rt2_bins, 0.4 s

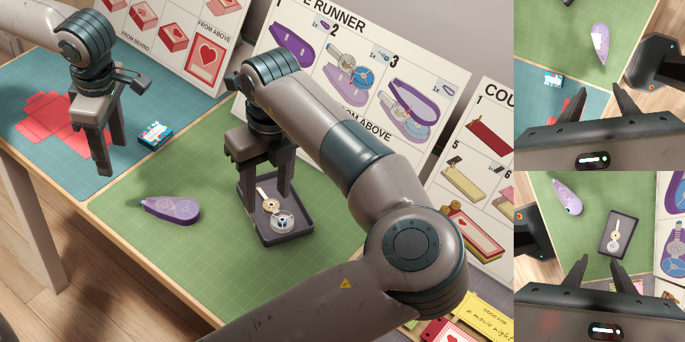R 566 -161 134, 0 0 -100, 91 -42 0, 54. L 496 125 113, 0 0 -100, -91 -41 0, 64. Base. Camera -16 -537 999, 54 37 -76, 58 -81 2

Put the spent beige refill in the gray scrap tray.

1 128 128 128 128 128 128 147 128 128 128 128 128 128 128 128 128 128
